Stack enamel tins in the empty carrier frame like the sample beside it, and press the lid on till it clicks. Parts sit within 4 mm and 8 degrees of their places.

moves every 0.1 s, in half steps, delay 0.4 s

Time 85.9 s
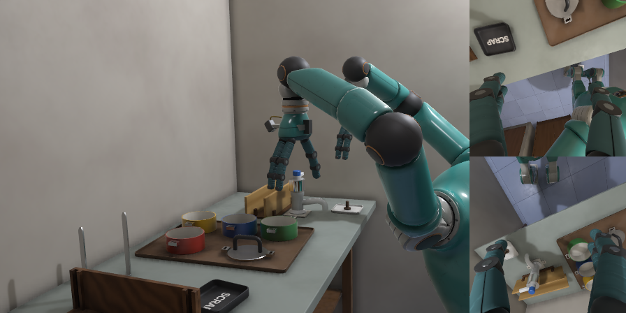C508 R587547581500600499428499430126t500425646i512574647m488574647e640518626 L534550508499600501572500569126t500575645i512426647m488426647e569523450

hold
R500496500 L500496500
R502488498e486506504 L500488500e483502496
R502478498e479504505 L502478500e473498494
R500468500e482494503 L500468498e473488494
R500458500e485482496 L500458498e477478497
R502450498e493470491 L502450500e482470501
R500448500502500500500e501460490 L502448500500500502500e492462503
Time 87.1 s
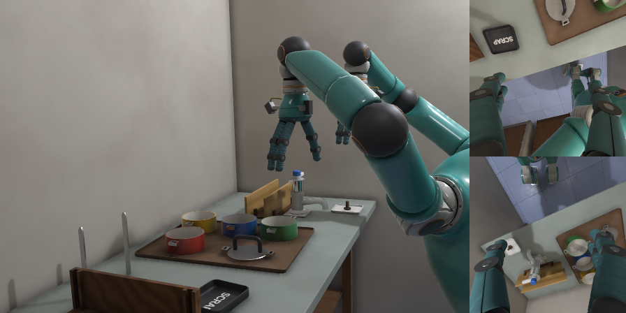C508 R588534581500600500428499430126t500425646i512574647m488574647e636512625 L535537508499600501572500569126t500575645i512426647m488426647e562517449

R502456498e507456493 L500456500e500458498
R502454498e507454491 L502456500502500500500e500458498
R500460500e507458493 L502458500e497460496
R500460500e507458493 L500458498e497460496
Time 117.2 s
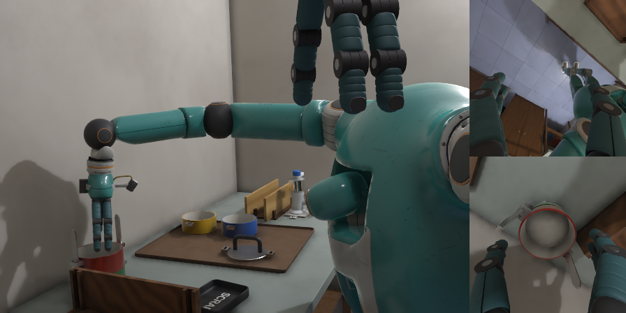C508 R420574507492600496534498406126t500426646i512573647m488573647e491515545 L519499341499600500487500599126t500575645i512426647m488426647e587471331

R537486581502536499500e541486561
R540510586501538497500
R539524584500538496500
R538524582499538498500
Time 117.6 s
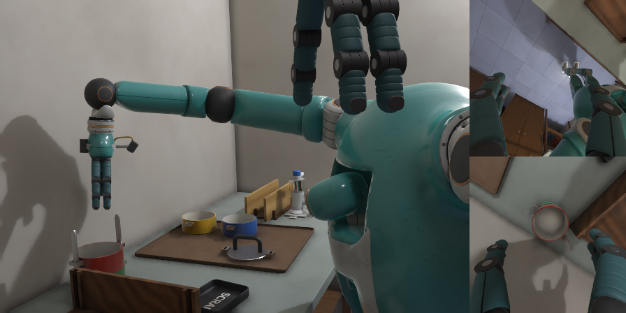C508 R422555512493600496527498404126t500426646i512573647m488573647e493507547 L519499341499600500487500599126t500575645i512426647m488426647e587471331

R539524584501538497500
R539524584501538497500
R539524584501538497500
R539524584499538498500
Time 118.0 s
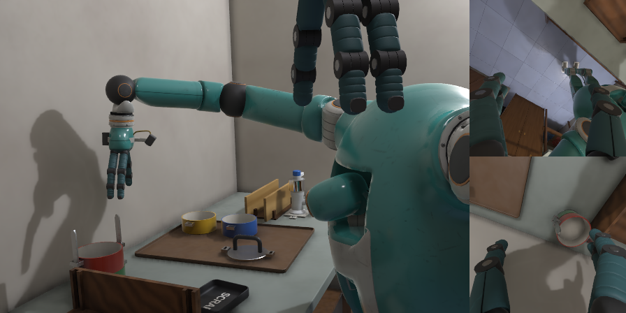C508 R431556532493600499495498400126t500426646i512573647m488573647e505506563 L519499341499600500487500599126t500575645i512426647m488426647e587471331

R539524584499538498500
R539522584501536497500
R538522582501536497500e543488523
R539524584499538498500
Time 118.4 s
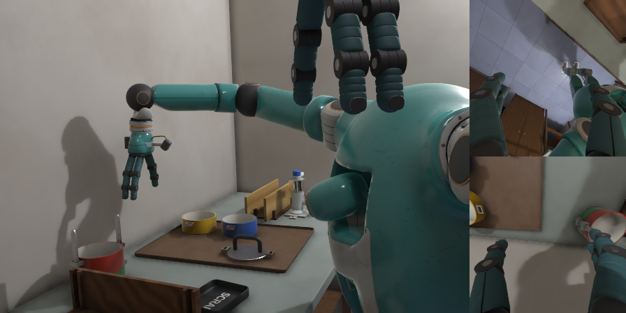C508 R439561549495600501470499405126t500426646i512573647m488573647e513507571 L519499341499600500487500599126t500575645i512426647m488426647e587471331

R538522582499538498500
R539526584499538498500
R537522585500538500500
R538524582499536498500
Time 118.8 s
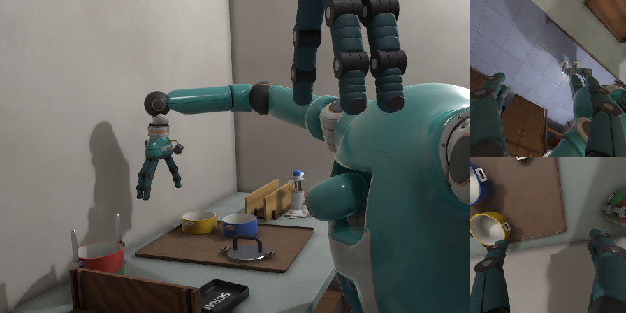C508 R447566567497600501444499417126t500426646i512573647m488573647e523506577 L519499341499600500487500599126t500575645i512426647m488426647e587471331

R539528584499536498500
R539534584499538498500
R538548578499536498500
R531562568500530500500
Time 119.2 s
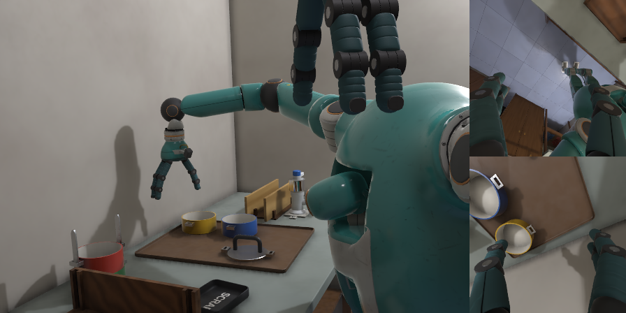C508 R456571586498600501423499437126t500426646i512573647m488573647e531505581 L519499341499600500487500599126t500575645i512426647m488426647e587471331

R520566547500520500500
R509556522502510499500
R503532505
R500510500
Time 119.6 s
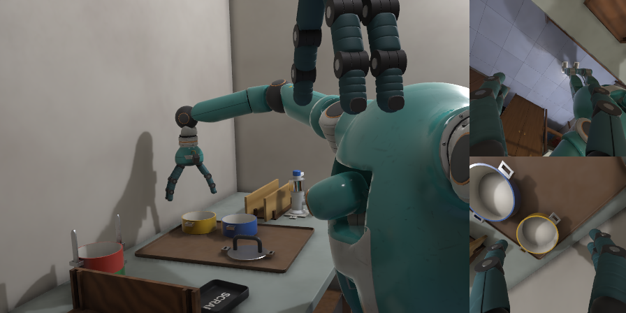C508 R464579604500600500408500461126t500426646i512573647m488573647e535506583 L519499341499600500487500599126t500575645i512426647m488426647e587471331

hold
R500500500
R500504500t500501500
R500518500t500504501i500497501m500496501
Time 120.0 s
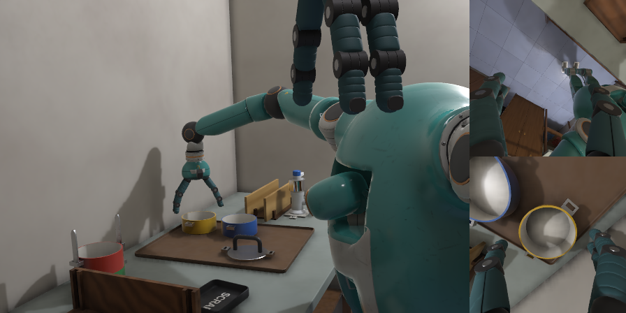C508 R467591610500600500405500470126t500426646i512573647m488573647e533510583 L519499341499600500487500599126t500575645i512426647m488426647e587471331

R500534500t500502500i500498500m500497500
R500540500498498501500t500504501i500497501m500496501
R498536501t500500499i500500499m500500499
R501522502t500504501i500497501m500497501
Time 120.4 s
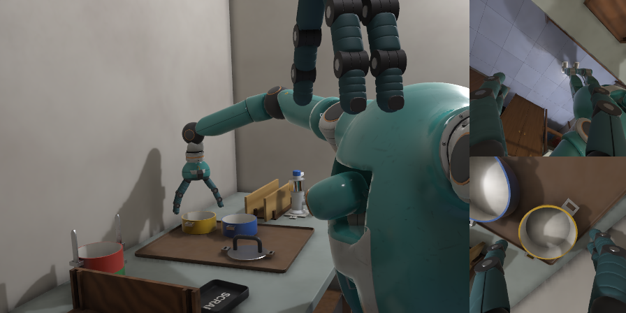C508 R467591610500600500405500470126t500426646i512573647m488573647e533510583 L519499341499600500487500599126t500575645i512426647m488426647e587471331

Rt500499499i500500499m500501499
R500500500i500501499
hold
Rt500503500i500497500m500496500
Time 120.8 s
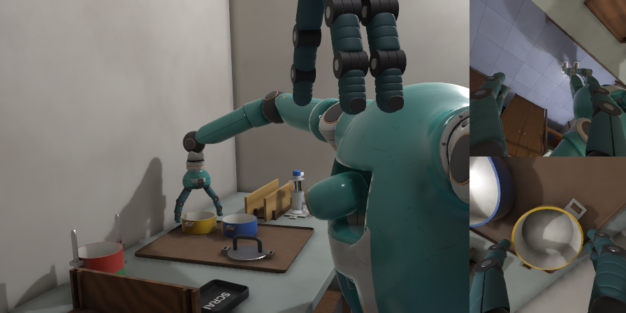C508 R467600610500600499405500469123t500430646i512570647m488569647e531514583 L519499341499600500487500599126t500575645i512426647m488426647e587471331

Rt500512500i500488500m500487500
R500502500502500499500
Rt500509499i500490499m500489500
Rt500499501i500501500m500498501
Rt500506503i500496502m500494502
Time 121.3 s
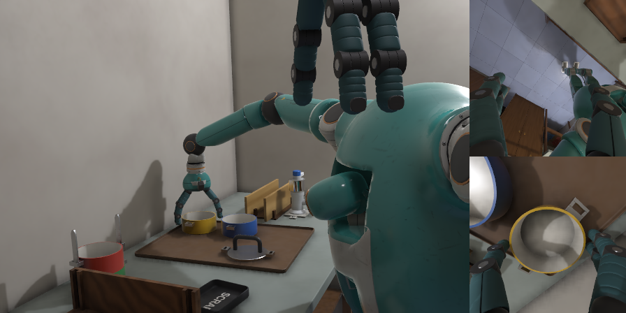C508 R467600610500600500405499469122t500430646i512569647m488569646e531514583 L519499341499600500487500599126t500575645i512426647m488426647e587471331

Rt500515503i500491502m500489502
R500496500t500517503i500488502m500488502
R498476501t500518501i500486501m500484501
R498448501i500485501
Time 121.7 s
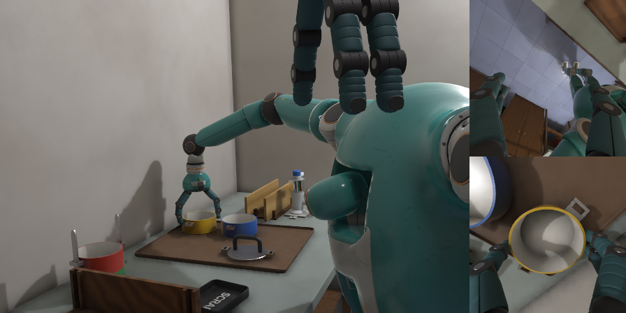C508 R467600610500600500405500469108t500435646i512561646m488560646e531514583 L519499341499600500487500599126t500575645i512426647m488426647e587471331

R500420500
R501404497i500486501
R496396493
R491400486
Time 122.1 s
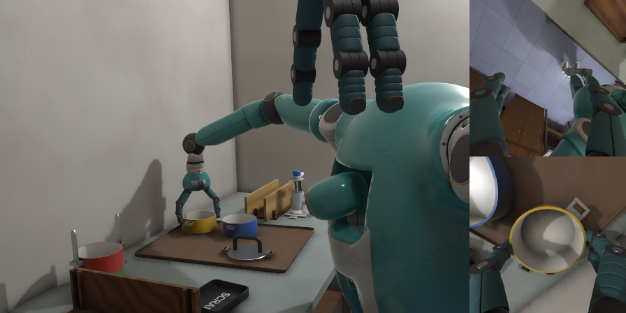C508 R467598610500600500405500469105t500438647i512560647m488560647e531514583 L519499341499600500487500599126t500575645i512426647m488426647e587471331

R483404473499502498500
R476414458
R466432439500502500500e481484488 Le500500500
R457446425500504500500
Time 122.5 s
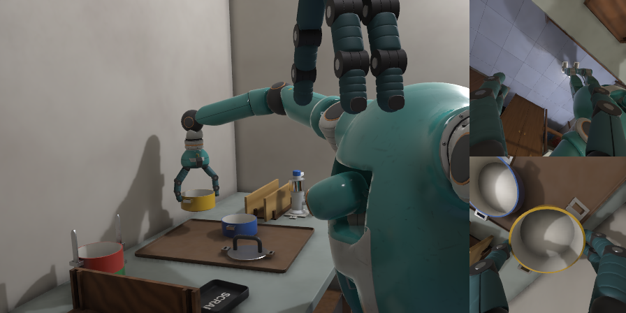C508 R466578610500600501405500469105t500437646i512559647m488559647e535507583 L519499341499600500487500599126t500575645i512426647m488426647e587470331

R452466417500504500500
R451486411500504500500
R451494411500504500500
R449498412498504501500
